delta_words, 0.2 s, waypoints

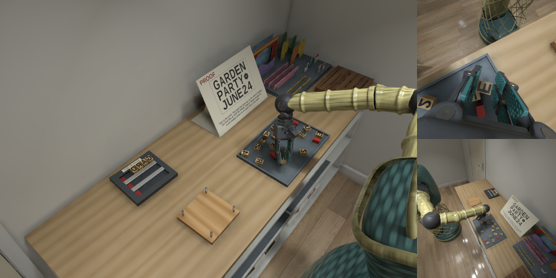R 321 1051 946, 4 91 -41, -100 1 -7, 31. Base. Camera 1149, 0 71 71, 100 -1 0

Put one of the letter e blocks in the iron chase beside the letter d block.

R left 65 up 1 near 6 tipaway 1 cw 5 close 8 B500500500
